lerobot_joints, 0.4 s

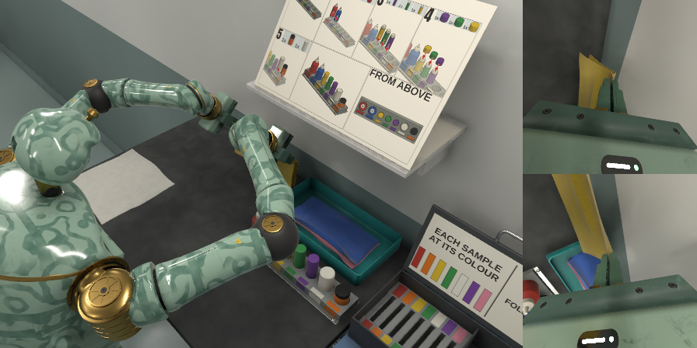R joints 116 26 -88 89 -147 92 -52, 704 -110 187, 68 0 -74, 74 -1 68, 2. L joints 115 25 -86 89 87 -94 3, 706 106 188, 68 0 -73, 73 -1 68, 2. Torso joints 178. Base. Camera 2 -749 962, 52 55 -66, 73 -69 0
{"right_j1.pos": 116.2, "right_j2.pos": 26.2, "right_j3.pos": -88.0, "right_j4.pos": 89.1, "right_j5.pos": -147.2, "right_j6.pos": 92.5, "right_j7.pos": -51.6, "right_grip.pos": 2, "left_j1.pos": 114.8, "left_j2.pos": 25.5, "left_j3.pos": -86.1, "left_j4.pos": 88.6, "left_j5.pos": 86.9, "left_j6.pos": -93.6, "left_j7.pos": 2.6, "left_grip.pos": 2, "t1.pos": 178.0, "forward.pos": 0.0, "left.pos": 0.0, "turn_left.pos": 0.0}

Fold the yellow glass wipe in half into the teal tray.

{"right_j1.pos": 116.3, "right_j2.pos": 26.1, "right_j3.pos": -88.1, "right_j4.pos": 89.1, "right_j5.pos": -147.3, "right_j6.pos": 92.6, "right_j7.pos": -51.5, "right_grip.pos": 0, "left_j1.pos": 114.8, "left_j2.pos": 25.6, "left_j3.pos": -86.1, "left_j4.pos": 88.8, "left_j5.pos": 86.8, "left_j6.pos": -93.5, "left_j7.pos": 2.6, "left_grip.pos": 0, "t1.pos": 178.1, "forward.pos": 0.1, "left.pos": -115.3, "turn_left.pos": -0.1}
